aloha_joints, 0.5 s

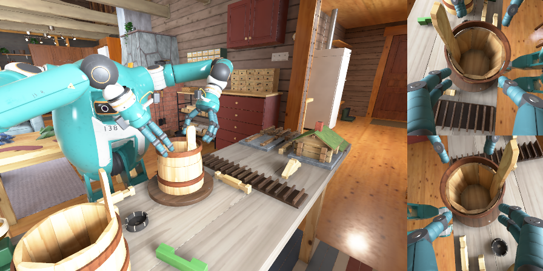R joints 72 45 -44 107 91 -80 77, 429 -9 172, 0 53 -85, 99 -9 -6, 84, tips 0 -51 146, 12 50 147, -12 50 147. L joints 87 76 -75 112 -62 58 -126, 428 139 169, 0 -54 -84, -99 -10 6, 85, tips 0 52 146, 12 -51 147, -12 -50 147. Torso joints 480. Base. Camera 888 -268 364, -68 66 -31, 70 72 -1
[1.522, 1.330, -1.304, 1.949, -1.080, 1.014, -2.205, 0.68, 0.000, 0.052, 0.146, 0.012, -0.051, 0.147, -0.012, -0.050, 0.147, 1.253, 0.786, -0.774, 1.873, 1.587, -1.401, 1.349, 0.67, 0.000, -0.051, 0.146, 0.012, 0.050, 0.147, -0.012, 0.050, 0.147, 0.480, 0.000, 0.000, 0.000]

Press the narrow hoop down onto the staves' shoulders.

[1.513, 1.303, -1.311, 1.963, -1.118, 0.977, -2.174, 0.68, 0.000, 0.052, 0.146, 0.012, -0.051, 0.147, -0.012, -0.051, 0.147, 1.248, 0.757, -0.797, 1.870, 1.552, -1.383, 1.361, 0.67, 0.000, -0.052, 0.146, 0.012, 0.050, 0.147, -0.012, 0.051, 0.147, 0.480, 0.000, 0.000, 0.000]
